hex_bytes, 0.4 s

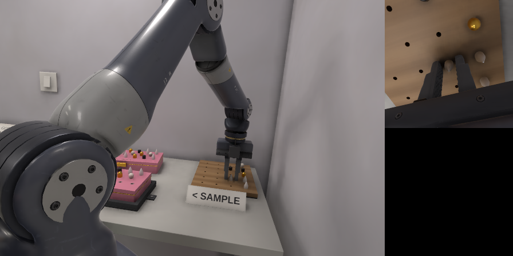R 147 283 665, 0 100 1, 99 0 -16, 22. Base. Camera 1174, 1 19 98, 100 -6 0

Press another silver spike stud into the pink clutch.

800800800800800800FFF800800800
